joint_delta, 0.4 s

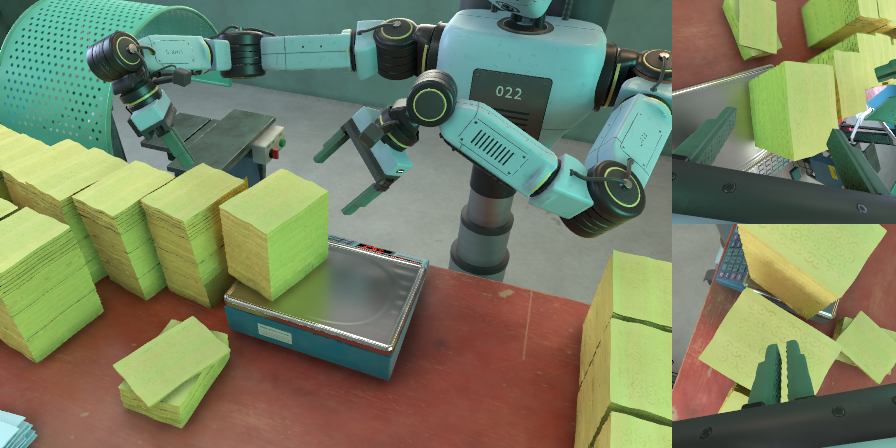R joints 71 75 -50 69 -74 114 -121, 388 -528 318, -7 45 -89, 85 49 18, 8. L joints 75 -7 -61 89 -117 78 57, 405 -225 350, 18 -65 -74, -54 -69 47, 93. Torso joints 336. Camera 1124 55 860, -74 -29 -61, -36 93 0

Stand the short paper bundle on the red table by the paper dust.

R444572511683527427335492 L472489461455478490518500
